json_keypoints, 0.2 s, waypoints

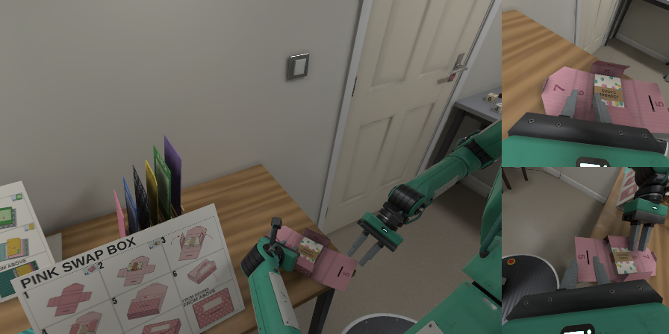R 313 56 60, 19 74 -65, 90 13 41, 30. L 487 138 31, 10 -79 -61, -99 -13 1, 30. Base. Camera 203 619 781, 52 -58 -62, -75 -67 -1
{"right": {"points": [290.6, -32.7, 137.5, 290.8, 52.6, 49.5, 335.5, 59.1, 69.9]}, "left": {"points": [475.0, 232.2, 104.7, 462.2, 134.6, 31.7, 511.7, 141.2, 31.2]}, "base": [0.0, 0.0, 0.000]}

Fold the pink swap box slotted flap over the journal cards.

{"right": {"points": [288.3, -34.2, 130.8, 289.1, 51.3, 43.0, 333.6, 57.8, 63.7]}, "left": {"points": [475.1, 233.2, 100.5, 462.6, 136.7, 26.1, 512.0, 143.3, 25.9]}, "base": [-0.1, 0.0, 0.000]}
